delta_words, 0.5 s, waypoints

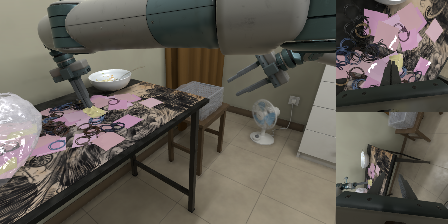R 249 280 744, -69 61 39, 53 79 -31, 50. L -322 342 743, 26 97 0, 97 -26 -1, 2. Camera 1136, -1 46 89, 100 2 0

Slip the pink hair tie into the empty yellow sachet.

R right 0 tipaway 0 L left 8 near 7 cw 4 open 21
